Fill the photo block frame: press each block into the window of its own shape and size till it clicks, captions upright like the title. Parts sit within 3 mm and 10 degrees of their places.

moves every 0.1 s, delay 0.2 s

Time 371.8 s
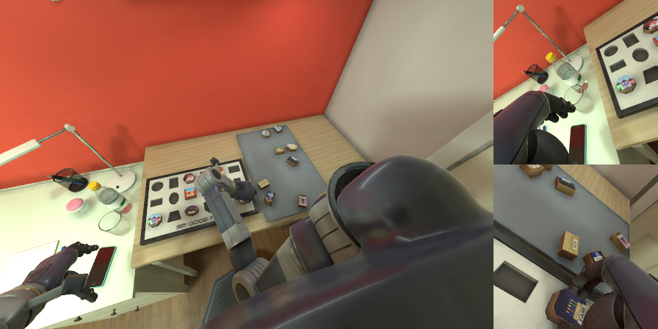C552 R498658333500600504596499527033t516521625i524569626m507569625r490543556l478542551e508622256 L405620262500600500551500414096t515512623i521394624m504394625r487393622l472396602e409591164 E469552

hold
Rt500516497
Rt500512498i499494499m500495499
Rt500504500i500498500m500498500
R501502500t500499500i500501500m500501500e495497497
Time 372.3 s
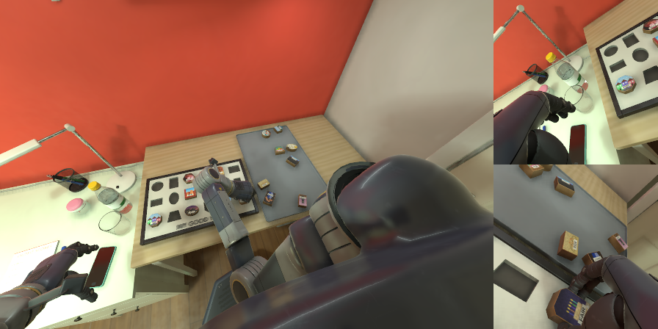C552 R498658334502600502596498527033t516522625i524569626m507570625r490543556l478542551e507622257 L405620262500600500551500414096t515512623i521394624m504394625r487393622l472396602e409591164 E469552

Rt500498500i500502500m500502500e493495495
R501500499t500497500i500503500m500503500e493495495
R501493499t500495500i500504500m500504500e490493495
R500485500500500501500t499495500i500504500m500504500r500498504l500498503e486490494
R495485498499500504500t499498500r500499503l501497505e485489496
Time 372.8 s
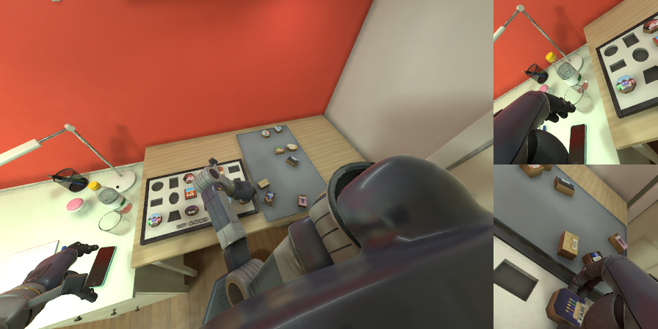C552 R498658333502600502596498527039t517519625i524573626m507573626r490543556l478542551e504620255 L405620262500600500551500414096t515512623i521394624m504394625r487393622l472396602e409591164 E469552

R490489496497500507500t499501500r500498507l501497505
R487495496496500509500r500500504l501499504
R487500496497500510500r500500504l500500504
R492505497498500506500r500500502
R499509499499500502500r500500502
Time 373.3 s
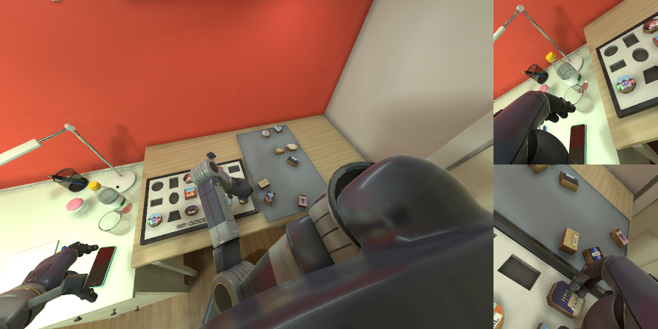C552 R492652332490599497596510526044t515517625i524576626m507576626r490541562l479539557e497615254 L405620262500600500551500414096t515512623i521394624m504394625r487393622l472396602e409591164 E469552

R502513500
R501517499i500501500m500501500r500499501l501500501
R500517499r500499501
Ri500505501m500505501
Ri500506502m500506502r500500501
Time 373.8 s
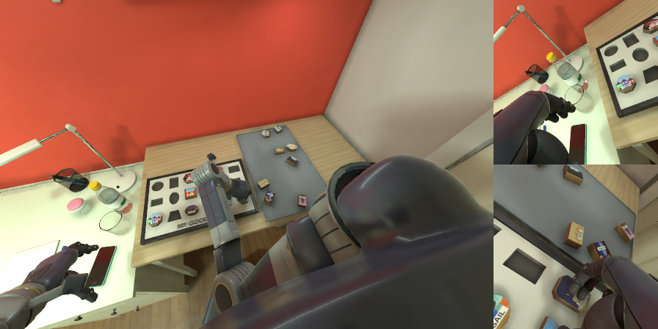C552 R491655333488599499596512526040t515517625i524572624m506572624r490541565l479539559e497615254 L405620262500600500551500414096t515512623i521394624m504394625r487393622l472396602e409591165 E469552

Ri500507503m500507503
R498512499t500496500i500512503m500512503
R498501499t500494500i500516503m500516503
R501490499i500517502m500517502
R508487500499504501500i500515500m500512501e489490498
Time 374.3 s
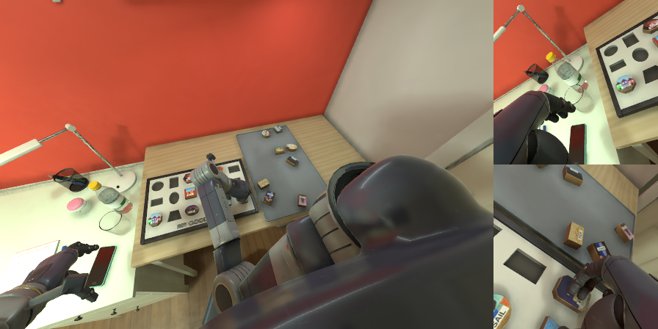C552 R490654332489599498596511527044t515516625i523574625m506575625r490540566l479539560e497615254 L405620262500600500551500414096t515512623i521394624m504394625r487393622l472396602e409591165 E469552

R515489500500508500500i500500499m500500499e484485497
R526492500500513498500i500494499m500494499e482483499
R537495500500519495500i500493499m500493499e483486506
R546498502500525494500e481485514
R552501503500528493500i500498500e485490522
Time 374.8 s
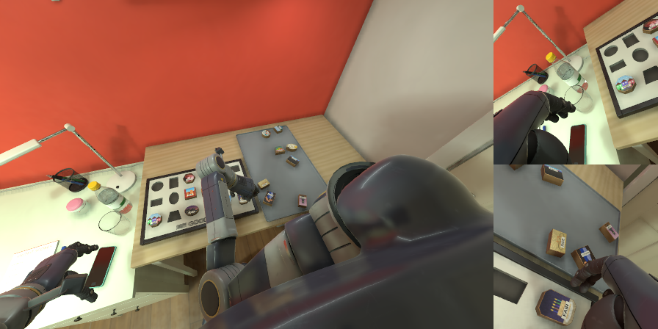C552 R499649332490599498599510511058t515511625i523585626m506585625r490541566l479539560e491610253 L405619262500600500551500414096t515512623i521394624m504394625r487393622l472396602e409591164 E469552

R548506502499526493500m500499500e493498526
R541509501499522494500e494497526
R528510501499515496500e492493520
R516510500499508498500e495495513
R507507500500504499500
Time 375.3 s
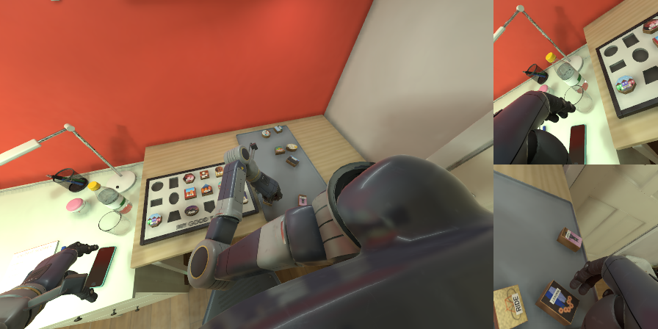C552 R524652333501600499594499465055t515512625i523582625m506582625r490541566l479539560e484605264 L405619262500600500551500414096t515512623i521394624m504394625r487393622l472396602e409591164 E469552

R503502500
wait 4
R502500500
hold
hold
hold
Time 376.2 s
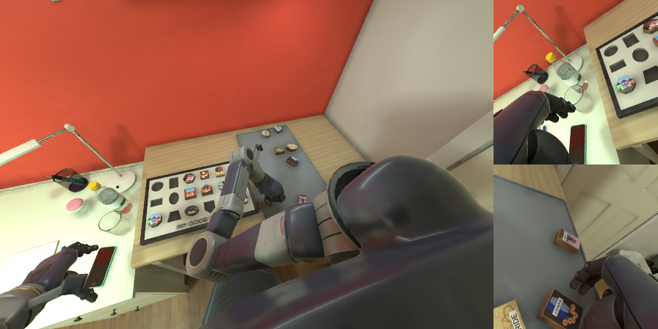C552 R526654333503600499592497460055t515512625i523582625m506582625r490541566l479539560e483604268 L405620262500600500551500414096t515512623i521394624m504394625r487393622l472396602e409591164 E469552

R501511500t500504500i500495500m500495500
R502521500500499500500
R502516499t500504500i500495500m500495500
R501505499t500504500i500495500m500495500
Rt500504500i500495500m500495500
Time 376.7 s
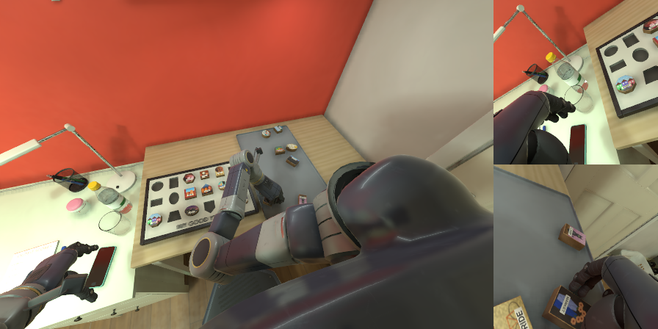C552 R527660333503600499592497461048t515515625i523577625m506577625r490541566l479539560e484606268 L405620262500600500551500414096t515512623i521394624m504394625r487393622l472396602e409591164 E469552

Rt500504500i500495500m500495500
Rt500504500i500495500m500495500
R501498500t500501500i500495500m500495500
R501489500t500508498i500497499m500497499
R501480500t502525493i499490497m500491496r500500498l500500498
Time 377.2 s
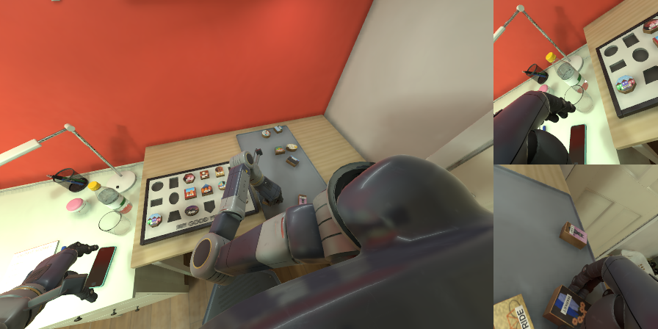C552 R526660333503600499592497461038t515518625i523571626m506571626r490541566l479539560e485606267 L405620262500600500551500414096t515512623i521394624m504394625r487393622l472396602e409591164 E469552

R497478500500496500500t504540486i498483495m500484493r500500497l500500497
R492480501500490500500t504542483i498479493m499480491l501500497
R482486502500481501500t504542483i498478493m499479491r500500497l501500497
R473491504500472501500r500500497e505501473
R467495506501465500500i497477493l500500498e510504468
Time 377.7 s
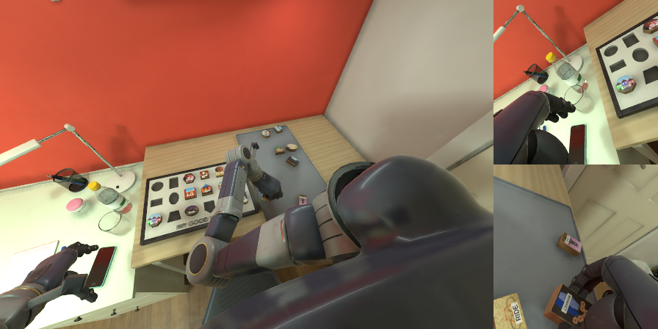C552 R523650334503600499596497472034t516522624i524570625m506570625r490540563l479539557e483604265 L405620262500600500551500414096t515512623i521394624m504394625r487393622l472396602e409591164 E469552

R463498507501461501500r500500497l500500498e515508468
R461500507501459501500e519510472
R461500507501459501500r500501497l500501498e520510477
R461500507500459502500
R460500507500459502500
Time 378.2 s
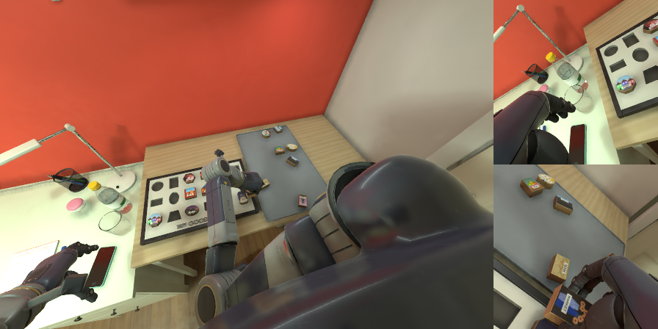C552 R503649338501600502591498542034t515522624i524570625m507570625r490540559l479539554e490608250 L405620262500600500551500414096t515512623i521394624m504394625r487393622l472396602e409591164 E469552

R461499507500459501500t505542483r499501498l500501498
R461499507500459501500
R460500507500459502500
R461500507500459502500r500502499l500501500
R461499508499459502500e501507514
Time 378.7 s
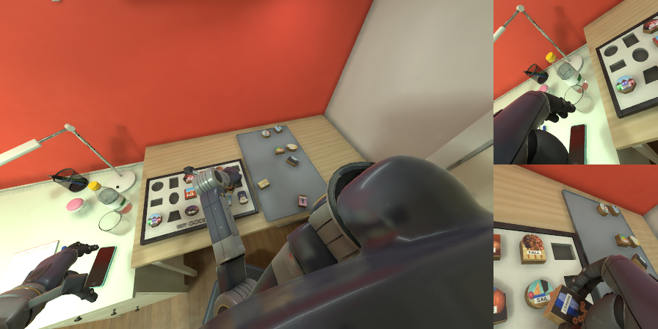C552 R480648342499600500534500594034t515521624i524570625m507570625r490542556l478541551e500614244 L405620262500600500551500414096t515512623i521394624m504394625r487393622l472396602e409591164 E469552

R461499508499458502500e496504519
R461500508499458502500e493503525
R461500508499459502500e489500530
R461499508499459502500e484496534
R460499508499459501500e480491537
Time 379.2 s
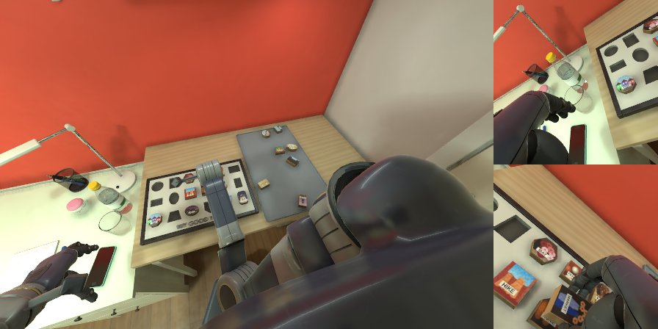C552 R457649345498600497455502589034t515521624i524570625m507570625r490543556l478542551e500617254 L405620262500600500551500414096t515512623i521394624m504394625r487393622l472396602e409591164 E469552

R460499508499459501500e478485541
R460499508499459501500e478479545
R461500508499460501500e480475549
R463500508499461501500e483471552
R469501507499466501500
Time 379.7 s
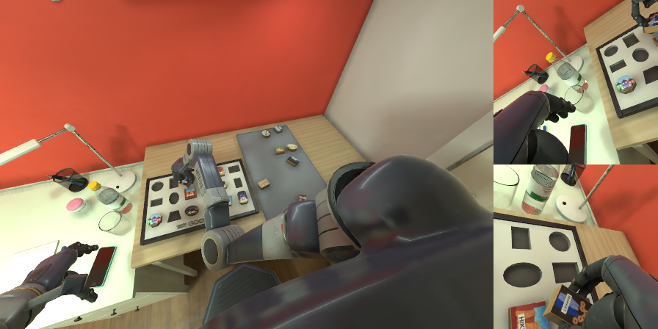C552 R434649349502600495405504531034t515521624i524570625m507570625r490543556l478542551e489610274 L405620262500600500551500414096t515512623i521394624m504394625r487393622l472396602e409591164 E469552

R474503506499472501500
R481505505499479501500
R489505503499486501500
R495504502500492501500
R499501501
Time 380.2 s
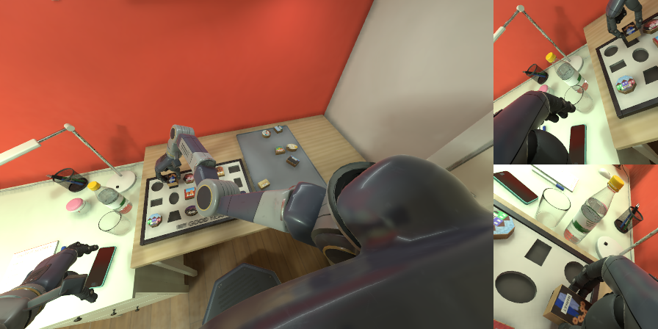C552 R418651352505600495403504477034t515521624i524570625m507570625r490543556l478542551e484594300 L405619262500600500551500414096t515512623i521394624m504394625r487393622l472396602e410591164 E469552

R501499500500500500500
hold
hold
R502505499t505535488i498482495m499483494
R501510499499501501500t504529491i498485496m499486495
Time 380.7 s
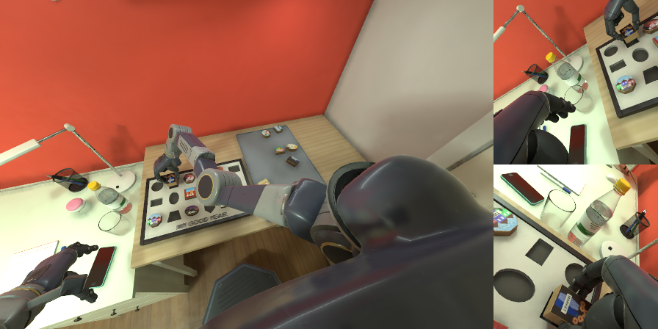C552 R417652352505600495404504472034t515521624i524570625m507570625r490543556l478542551e484591305 L405619262500600500551500414096t515512623i521394624m504394625r487393622l472396602e410591164 E469552

R501510499t504525493i499487496m499488496
R501506499500501500500t502523494i499488497m499489497
R500503500t501520495i499489497m500490497
R499501501501500501500t501519496m500491498
R499500501502500503500t500518496i499490498m500492498
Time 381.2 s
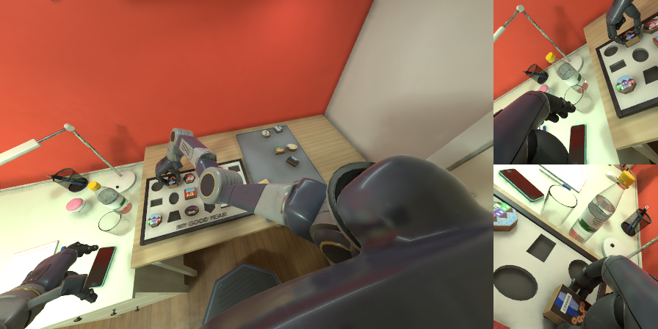C552 R417657352505600494404503473034t517521624i524570625m506570625r490543556l478542551e485591306 L405619262500600500551500414096t515512623i521394624m504394625r487393622l472396602e409590164 E469552

R500501500502500504500t500518496i499491498
R502502499502500504500t500517496
R503502498502500505500t501517497m500493498
Ri499492499
R502500499501500501500
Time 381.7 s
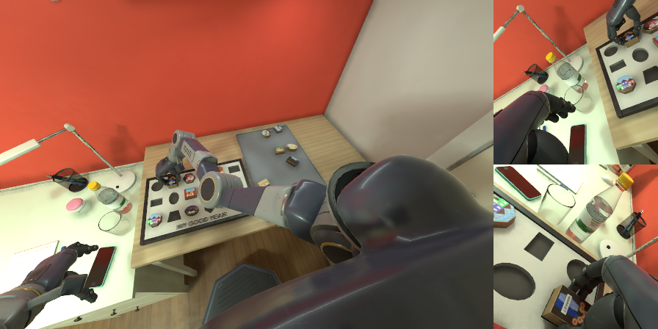C552 R416658353499600498404498473035t516520624i524570625m506570625r490543556l478542551e485593305 L405619262500600500551500414096t515512623i521394624m504394625r487393622l472396602e409591164 E469552

Rt502516497
Rt501516497
Rt501512498i500494498m500495498
R501501499t500504500i500498500m500498500
Rt500499500i500501500m500501500
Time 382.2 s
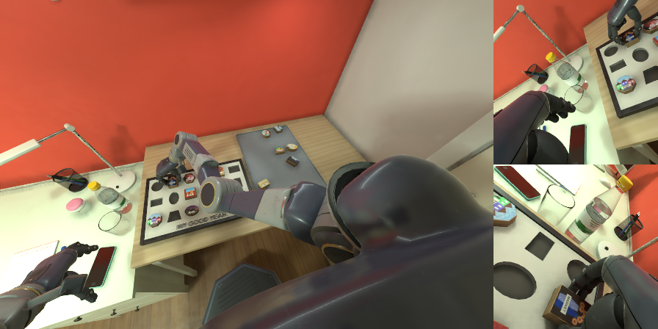C552 R416658352497600499404497473035t516520624i523570626m506570626r490543556l478542551e485595302 L405619262500600500551500414096t515512623i521394624m504394625r487393622l472396602e409591164 E469552

Rt500498500i500502500m500502500
R502499500t500497500i500504500m500503500
R502493500t500496500i500504500m500504500
R502485500500500500500t500496500i500506500m500505500r500498504l501498503
R507484501501500496500t500499500i500504500l500499503
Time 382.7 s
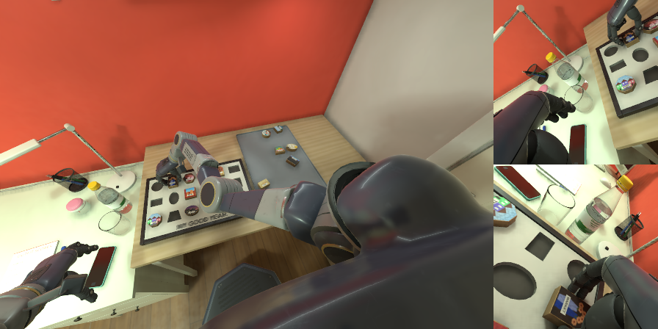C552 R416657352497600499404497473041t515517625i524573626m507573626r490543556l478542551e485595302 L405619262500600500551500414096t515512623i521394624m504394625r487393622l472396602e409591164 E469552

R513489502502500492500t500501500i500502500r500498507l500499504
R517495503503500490500r500500504l500499502
R517499504503500490500r500500504l500500502
R511504502502500494500r500500502l501498503
R505508501501500498500r500500502
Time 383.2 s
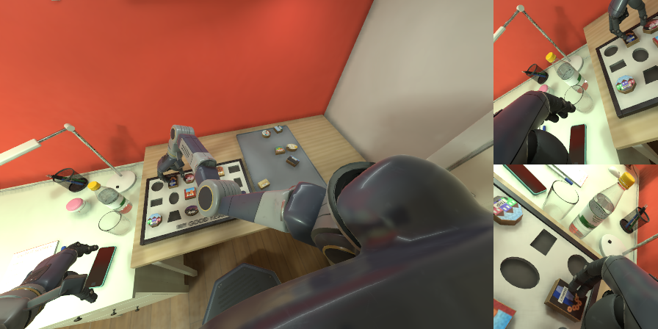C552 R422652354509600502404510473047t515516625i524578626m507577626r490541563l478540555e484595300 L405619262500600500551500414096t515512623i521394624m504394625r487393622l472396602e409591164 E469552

R502513499r500500502l501499503
R502517499
R503518500r500499501
hold
Ri499505501m500505501
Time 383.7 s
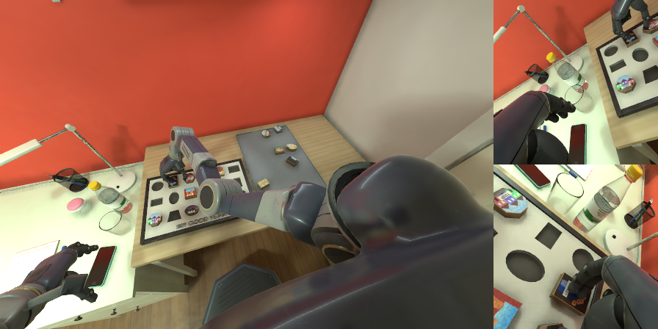C552 R422654355511599503404512474044t515516625i524574625m507575625r490541566l479539559e484595302 L405619262500600500551500414096t515512623i521394624m504394625r487393622l472396602e409591165 E469552

hold
R505513500t500497500i499510501m499510501
R505502500t500489500i499521501m499520501
R505490501i499523501m500522501e495497493
R506487501501504498500i499521500m500519500
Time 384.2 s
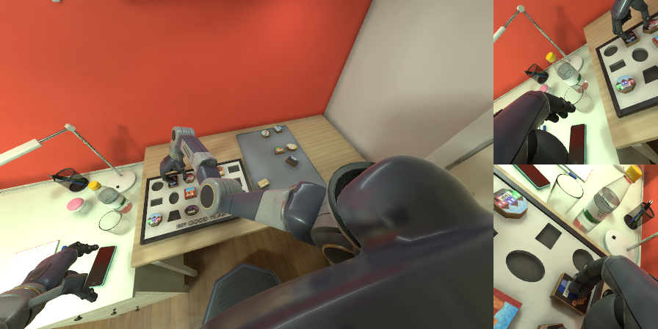C552 R423654355511599503404511473047t515514625i524576624m506577624r490540566l479539559e485595303 L405619262500600500551500414096t515512623i521394624m504394625r487393622l472396602e408591165 E469552

R512488502501510499500i500503500m500503500
R524491503500519500500i501494500m500494500
R534493506500528501500i501491500
R542496509500536501500m501495500
R547498511500540501500
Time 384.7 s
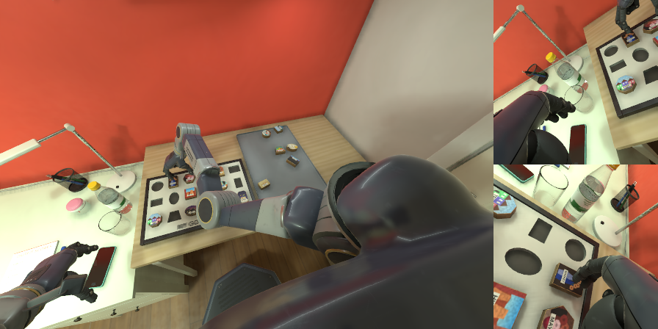C552 R431649356513599501401513495073t515505625i523592625m506592625r490540566l479539559e485599295 L405619262500600500551500414096t515512623i521394624m504394625r487393622l472396602e410590164 E469552

R549500511500541501500e511519473
R549500511500541501500e509514475
R549500511501541501500e510512478
R549500511501542500500e509509481
R549500511501542500500e506506485
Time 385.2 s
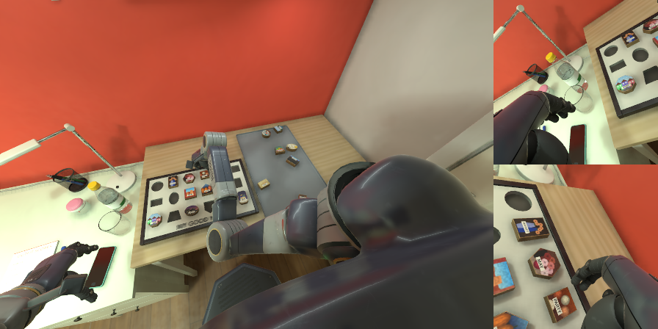C552 R457648362507600493425510566069t515505625i524589625m507589625r490540566l479539559e491611279 L405619262500600500551500414096t515512623i521394624m504394625r487393622l472396602e409591164 E469552

R549500511501541500500e502503488
R549500511501541500500e499500492
R548500510502542499500e496497497
R548501510501542499500e493494502
R548501510501541499500e490491509
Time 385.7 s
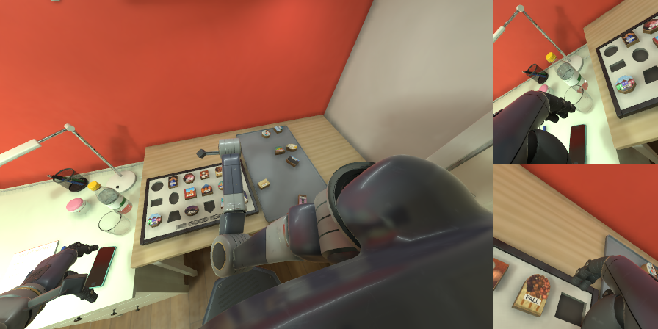C552 R483648368499600493496507600069t515505625i524589625m507589625r490540566l479539559e494615271 L405620262500600500551500414096t515512623i521394624m504394625r487393622l472396602e409591164 E469552

R548500511501541499500
R548500511501542498500
R548501510501542498500
R547500510501541498500
R547500511500541498500
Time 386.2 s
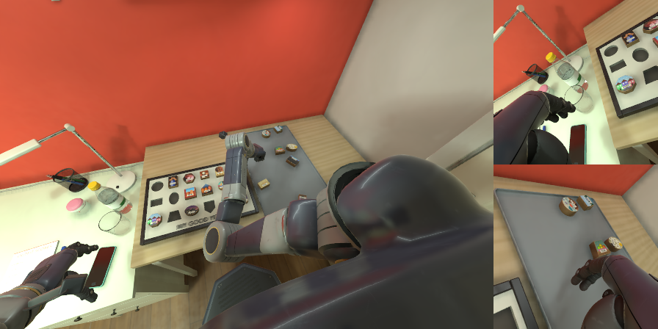C552 R510649374497600497569504572069t515505625i524589625m507589625r490540566l479539559e489610277 L405620262500600500551500414096t515512623i521394624m504394625r487393622l472396602e409591164 E469552

R548500511500542498500
R548500511500542498500e507480551
R548500511500541498500e514478554
R548501510500541499500e524478556
R547502510500541498500e535479555
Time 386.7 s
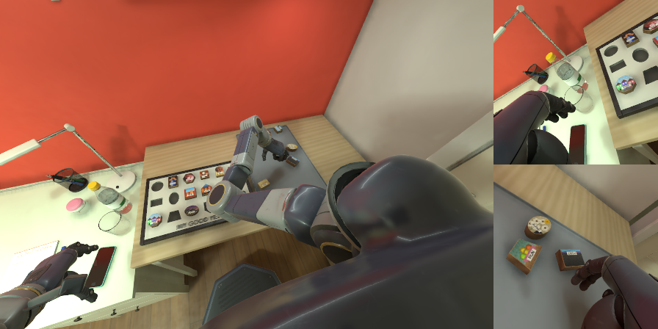C552 R536649380499600499600501500069t515505625i524589625m507589625r490540566l479539559e490602301 L405619262500600500551500414096t515512623i521394624m504394625r487393622l472396602e409591164 E469552

R543505509500537498500e541480549
R537509507500530499500
R525511505500521500500
R514510502500512500500
R506505500501505500500
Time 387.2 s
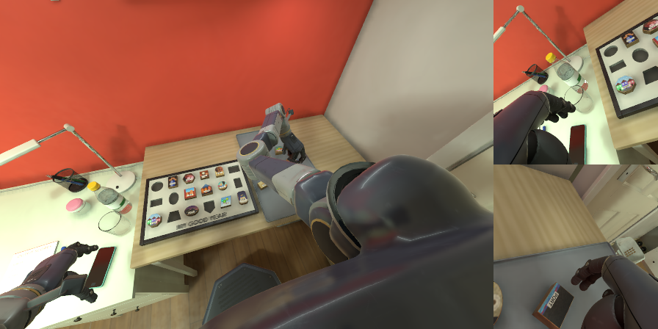C552 R557651385501600498580498440069t515505625i524589625m507589625r490540566l479539559e508591328 L405619262500600500551500414096t515512623i521394624m504394625r487393622l472396602e409591163 E469552

hold
R499500499500500500500
hold
hold
R501511499t500503500i500495500m500496500
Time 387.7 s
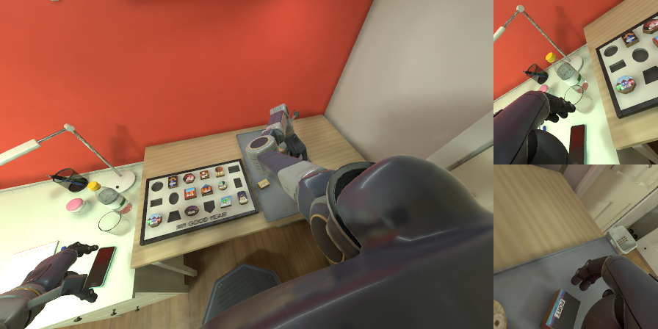C552 R561654386501600498573498431069t515505625i524589625m507589625r490540566l479539559e515590332 L405619262500600500551500414096t515512623i521394624m504394625r487393622l472396602e409591164 E469552

R500520499t500504500m500495500
R500514499i500495500m500495500
R500504499t500504500i500495500m500495500
Rt500504500i500495500m500495500
R500499499t500504500i500495500m500495500
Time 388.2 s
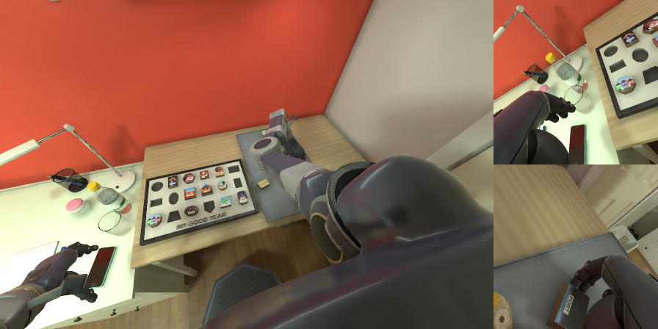C552 R560660385501600498573498432061t515508625i524584625m507585625r490540566l479539559e517591332 L405619262500600500551500414096t515512623i521394624m504394625r487393622l472396602e409591164 E469552

Rt500504500i500495500m500495500
R500497499t500504500i500495500m500495500
R500489499t500499500i500501500m500498500
R500480499500499500500t501516498i499493499m499493498r500500499l500500499
R498477498500495500500t502533493i499485498m499486496r500500497l500500498
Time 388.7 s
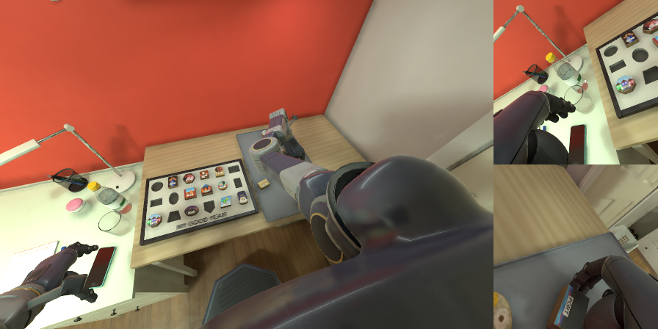C552 R560659385501600498573498432051t515511625i524577625m507578626r490540566l479539559e517591332 L405619262500600500551500414096t515512623i521394624m504394625r487393622l472396602e409591164 E469552

R494479498501490500500t503545486i498478495m499480493l501500497
R488485497501481500500r500500497e470506481
R483491496501472500500t504544485i498476494m499477492r500500497l501501497e465512471
R479495494500465500500r500500497e466519461
R476497494501461500500i498475494r500500497l500500498e470522455
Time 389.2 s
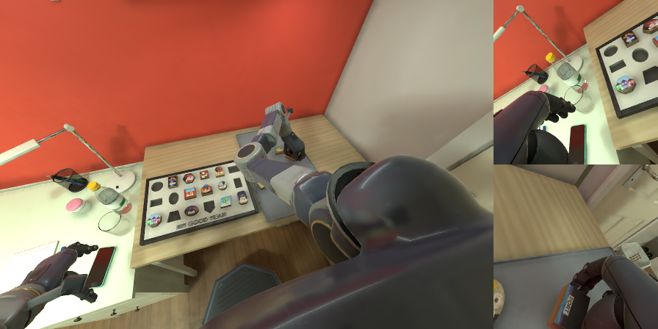C552 R556649385501600500587499450048t515515624i523577625m506577625r490540563l479539556e506591327 L405619262500600500551500414096t515512623i521394624m504394625r487393622l472396602e409590164 E469552

R475499494501459500500r500500497l500500498e477523453
R476500494501458500500e484522454
R476500495500458500500
R476500495500459501500t504544485m500477492r500501498l500501498
R476500495500459501500
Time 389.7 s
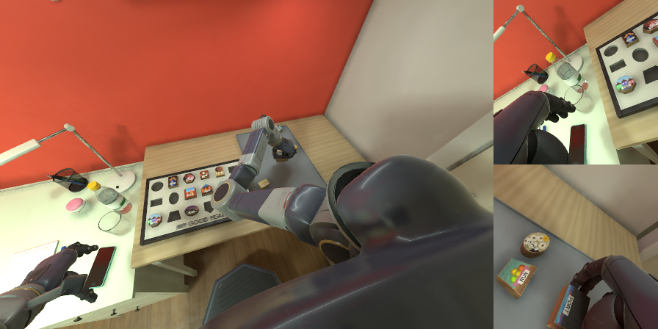C552 R543648382500600502597500524047t515514624i524577625m506577625r490540558l479540553e492603302 L405619262500600500551500414096t515512623i521394624m504394625r487393622l472396602e409591164 E469552

R476500494500458501500
R476499494500458501500r499501499l500501499
R476499495500458501500
R476500496500458501500
R476501495499459501500r500502499e517512498
